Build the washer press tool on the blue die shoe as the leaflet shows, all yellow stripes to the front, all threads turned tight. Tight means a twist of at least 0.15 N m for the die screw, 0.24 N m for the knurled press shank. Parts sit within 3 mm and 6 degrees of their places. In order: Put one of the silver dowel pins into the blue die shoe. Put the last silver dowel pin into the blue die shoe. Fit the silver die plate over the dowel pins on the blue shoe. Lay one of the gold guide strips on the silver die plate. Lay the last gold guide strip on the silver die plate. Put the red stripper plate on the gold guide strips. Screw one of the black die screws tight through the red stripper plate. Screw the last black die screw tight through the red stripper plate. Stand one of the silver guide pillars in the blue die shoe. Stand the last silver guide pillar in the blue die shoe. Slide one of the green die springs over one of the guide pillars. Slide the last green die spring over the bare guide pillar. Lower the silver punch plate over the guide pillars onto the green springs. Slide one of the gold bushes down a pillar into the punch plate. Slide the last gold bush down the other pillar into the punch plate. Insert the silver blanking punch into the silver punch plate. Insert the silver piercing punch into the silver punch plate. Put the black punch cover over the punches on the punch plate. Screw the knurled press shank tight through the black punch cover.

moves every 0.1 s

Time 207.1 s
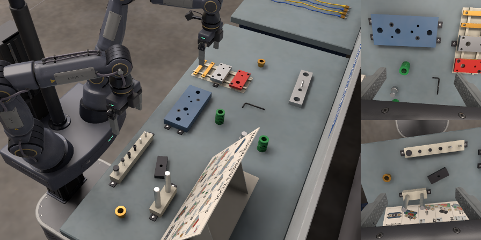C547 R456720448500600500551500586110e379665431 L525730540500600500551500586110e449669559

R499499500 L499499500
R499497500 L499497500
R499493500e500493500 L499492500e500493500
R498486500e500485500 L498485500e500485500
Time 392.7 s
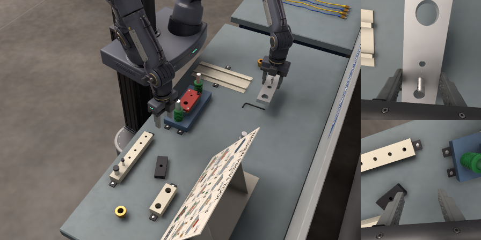C547 R482763485500600501565500576054e450642517 L596779552500600500590500456056e579671611

R477512454 L451483484
R477512453 L450483484500501500500
R478512453 L451484485
R478512453 L452484485
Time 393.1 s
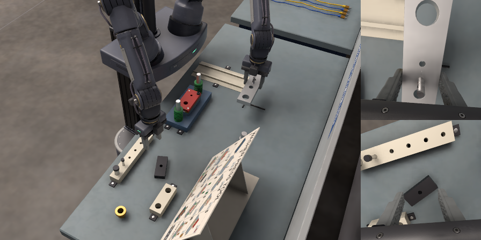C547 R471769461500600501565500576054e449650506 L572772544500600500589500455056e570663605

R477511453 L452484485500501500500
R478511453 L452483485e482493486
R478512453 L451483485499501501500e482494486
R478512453 L451484485e479494484
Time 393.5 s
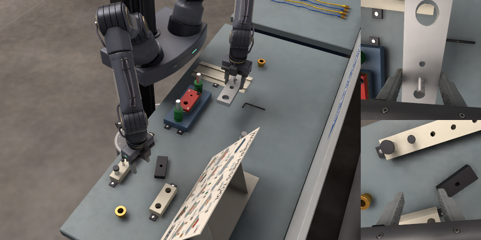C547 R462774442500600501565499576054e447662495 L553766538500600500589500454056e561659599

R478511454 L452484485500501500500e478495483
R477511453 L450483485
R478510455 L454484486
R481509459 L459486487
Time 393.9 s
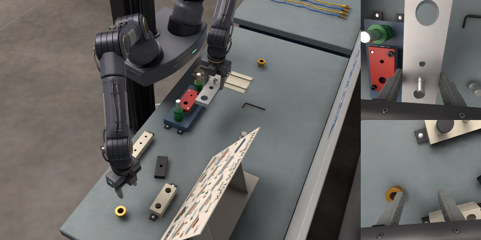C547 R451780419500600501565499576054e445680485 L529759530500600500588500453056e551657592

R485508467 L466488490
R489505478 L477491494499501500500
R494501488 L488494498
L495496500
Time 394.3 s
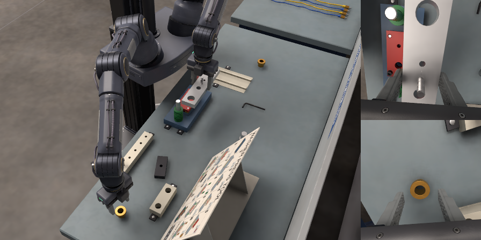C547 R446783408500600501565500576054e444694480 L518756527500600500588500453056e545656588

hold
R500498501
hold
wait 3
R500498502 L501498502
